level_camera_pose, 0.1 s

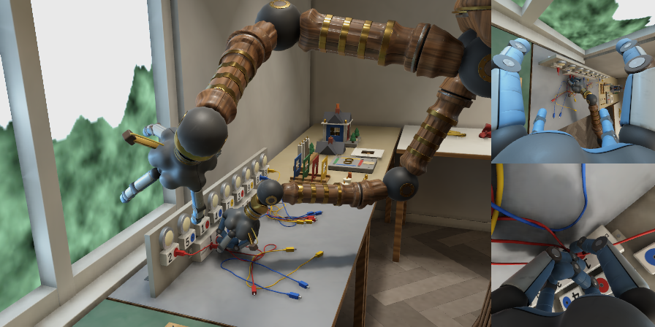R -105 716 1404, -59 77 24, -71 -64 29, 0, tips 0 19 150, 10 -6 172, 0 -24 110, -10 -7 173. L -169 308 954, -33 51 79, -47 -82 33, 195, tips 0 110 179, 110 0 179, 0 -110 179, -110 0 179. Base. Camera 747, -1 29 96, 100 3 0
R474679601441577524429436529000t500500500i500500500m500500500r500500500 L458577489467551579453418533195t500500500i500500500m500500500r500500500 B500500500

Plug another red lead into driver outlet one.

R470678603441577524429436528000t500504496i484506489m500498504r517509488
